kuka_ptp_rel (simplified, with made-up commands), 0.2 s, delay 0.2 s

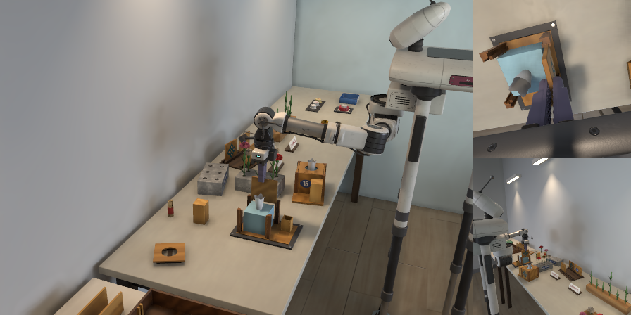R joints -94 99 83 85 81 97 8, 602 437 980, 0 0 -100, 0 -100 0, 5. Torso joints 608. Base. Camera 135 1923 1742, 33 -86 -40, -93 -36 2

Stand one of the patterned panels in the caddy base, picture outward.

PTP_REL {A1 -0.19, A2 -1.79, A3 1.76, A4 0.73, A5 1.65, A6 -1.91, A7 -0.19}
GRIP(0.0)
